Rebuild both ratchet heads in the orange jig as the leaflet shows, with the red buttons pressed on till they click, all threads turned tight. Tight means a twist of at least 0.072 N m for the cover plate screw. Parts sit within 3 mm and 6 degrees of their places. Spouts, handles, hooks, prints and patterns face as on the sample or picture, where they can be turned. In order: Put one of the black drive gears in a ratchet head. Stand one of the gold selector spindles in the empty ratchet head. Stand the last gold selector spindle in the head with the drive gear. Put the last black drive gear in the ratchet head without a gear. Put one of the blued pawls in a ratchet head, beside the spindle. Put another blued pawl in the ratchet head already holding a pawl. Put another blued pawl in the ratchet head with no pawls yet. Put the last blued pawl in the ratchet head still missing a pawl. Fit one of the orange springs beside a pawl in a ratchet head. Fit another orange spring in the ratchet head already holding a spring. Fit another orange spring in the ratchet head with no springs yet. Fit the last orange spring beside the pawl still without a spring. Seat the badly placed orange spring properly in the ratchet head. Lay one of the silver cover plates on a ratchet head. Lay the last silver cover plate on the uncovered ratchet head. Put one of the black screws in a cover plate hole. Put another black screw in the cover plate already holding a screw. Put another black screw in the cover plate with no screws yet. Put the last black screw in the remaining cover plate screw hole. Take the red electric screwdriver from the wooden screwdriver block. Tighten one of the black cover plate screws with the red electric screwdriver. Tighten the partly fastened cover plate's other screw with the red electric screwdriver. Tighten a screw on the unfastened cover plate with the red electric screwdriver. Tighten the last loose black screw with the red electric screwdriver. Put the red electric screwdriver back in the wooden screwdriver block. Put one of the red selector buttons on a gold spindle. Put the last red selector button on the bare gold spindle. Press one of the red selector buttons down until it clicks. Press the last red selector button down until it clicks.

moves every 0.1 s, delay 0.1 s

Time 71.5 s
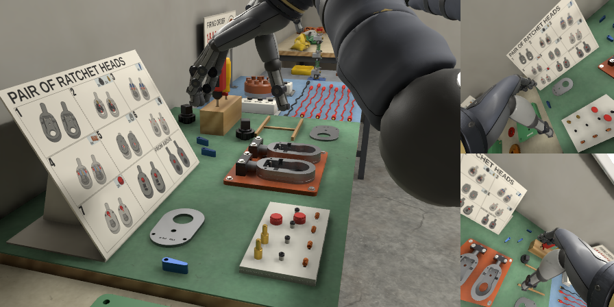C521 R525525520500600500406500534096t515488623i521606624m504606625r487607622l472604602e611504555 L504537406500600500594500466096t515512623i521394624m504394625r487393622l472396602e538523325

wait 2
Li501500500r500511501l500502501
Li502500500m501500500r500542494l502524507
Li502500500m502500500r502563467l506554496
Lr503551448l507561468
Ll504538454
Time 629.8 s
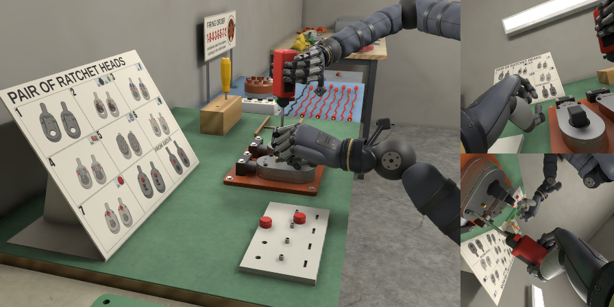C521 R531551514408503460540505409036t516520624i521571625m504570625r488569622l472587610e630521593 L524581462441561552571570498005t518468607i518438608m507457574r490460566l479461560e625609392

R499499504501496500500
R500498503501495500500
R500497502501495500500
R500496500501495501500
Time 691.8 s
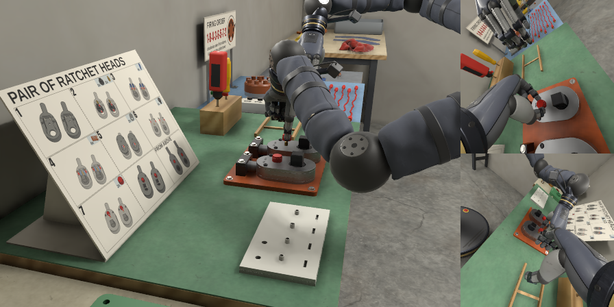C521 R554564545500600500468500405068t515505624i521588626m504588625r488588622l473591609e633510592 L533585507500600500496500400008t515470624i516440625m507455563r490457556l478459551e550564412

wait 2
L499500500
hold
L499501500
L499502500
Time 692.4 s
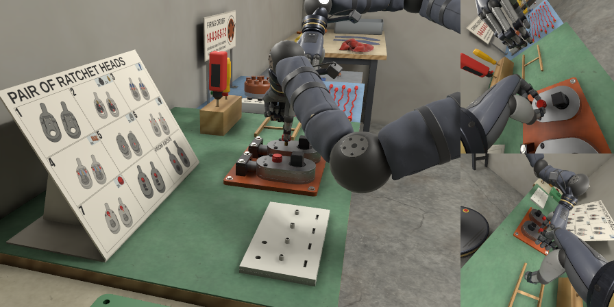C521 R554564545500600500468500405068t515505624i521588626m504588625r488588622l473591609e633510592 L533585507500600500496500400008t515470624i516440625m507455563r490457556l478459551e550564412

L500505500
L500507500
L500506500
L500504500
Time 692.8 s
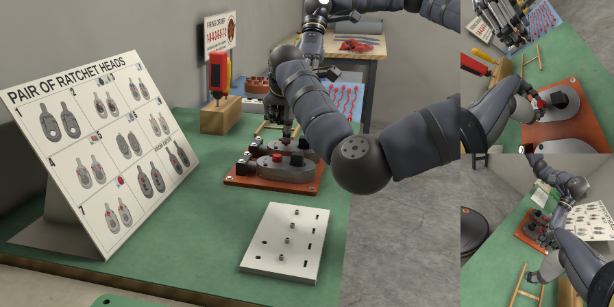C521 R554564545500600500468500405068t515505624i521588626m504588625r488588622l473591609e633510592 L533587508500600500496500400008t515470624i516440625m507455563r490457556l478459551e550565412

hold
L500501499
hold
hold
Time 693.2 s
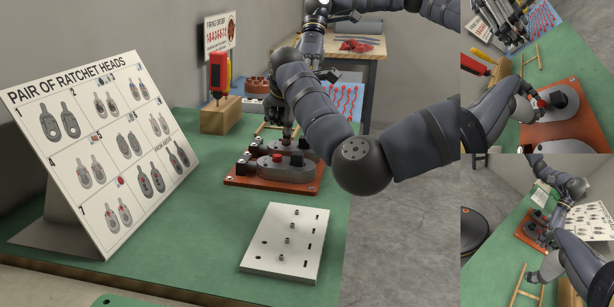C521 R554564545500600500468500405068t515505624i521588626m504588625r488588622l473591609e633510592 L533588508500600500496500400008t516470624i516439625m507455563r490457556l478459551e551566412

Lt501489497i501511497
Lt500496499i500504499
Lt500501500i500499500
Lt500502500i500498500
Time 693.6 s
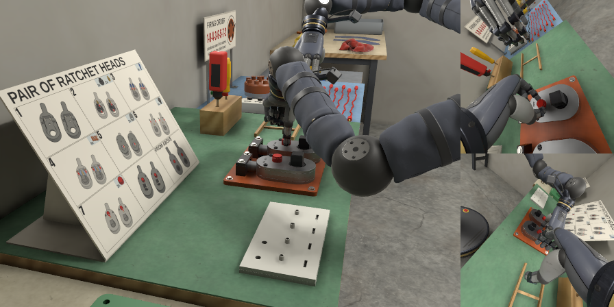C521 R554564545500600500468500405068t515505624i521588626m504588625r488588622l473591609e633510592 L533588507500600500496500400009t516470624i515438626m507455563r490457556l478459551e551566412

Lt500504500i500497500
Lt500505500i500497500
Li500494499m500502503r500502504l500500503
Lt500502500m500501504l500501503
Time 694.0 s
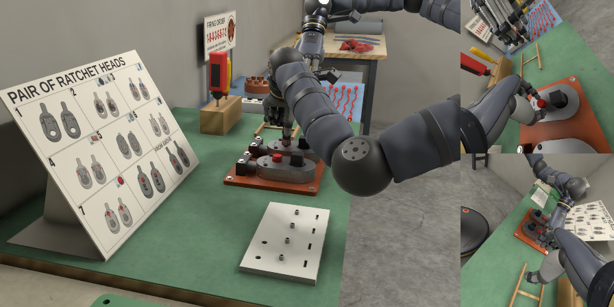C521 R554564545500600500468500405068t515505624i521588626m504588625r488588622l473591609e633510592 L533588507500600500496500400016t516476624i515433625m507456564r490458558l478459553e551566412

Lt499500500m500501509r500502507l501503504
Lm500501507r500500504l501502505
L500499500m500500506r500500502l500500503
L500494500r500500502l500499503
